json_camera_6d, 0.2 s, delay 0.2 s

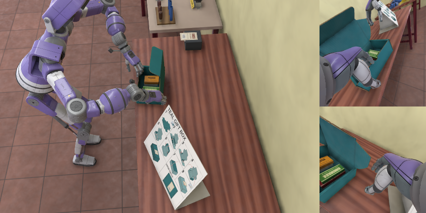R -28 -31 1890, 0 38 93, 97 -21 8, 60, tips 15 9 125, 21 84 125, 4 84 125, -13 84 122. L -160 -211 2113, 6 71 70, -76 -42 49, 59, tips 15 -9 124, 21 -84 125, 4 -83 124, -12 -85 121. Base. Camera 2399, -2 -62 -79
{"right": {"position": [-0.028, -0.031, 1.890], "rotation": [-0.227, -0.902, 0.367, 0.974, -0.212, 0.083], "gripper": 0.060, "thumb": [0.015, 0.009, 0.125], "index": [0.021, 0.084, 0.125], "middle": [0.004, 0.084, 0.125], "ring": [-0.013, 0.084, 0.122]}, "left": {"position": [-0.160, -0.211, 2.113], "rotation": [-0.644, 0.564, -0.517, -0.763, -0.419, 0.492], "gripper": 0.059, "thumb": [0.015, -0.009, 0.124], "index": [0.021, -0.084, 0.125], "middle": [0.004, -0.083, 0.124], "ring": [-0.012, -0.085, 0.121]}, "base": [0.000, 0.000, 0.000]}

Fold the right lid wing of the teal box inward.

{"right": {"position": [-0.023, -0.060, 1.901], "rotation": [-0.210, -0.905, 0.370, 0.978, -0.201, 0.062], "gripper": 0.060, "thumb": [0.015, 0.009, 0.125], "index": [0.021, 0.085, 0.125], "middle": [0.004, 0.084, 0.125], "ring": [-0.013, 0.084, 0.122]}, "left": {"position": [-0.161, -0.205, 2.123], "rotation": [-0.641, 0.564, -0.520, -0.766, -0.424, 0.484], "gripper": 0.061, "thumb": [0.015, -0.010, 0.124], "index": [0.021, -0.084, 0.126], "middle": [0.004, -0.085, 0.126], "ring": [-0.012, -0.085, 0.121]}, "base": [0.000, 0.000, 0.000]}
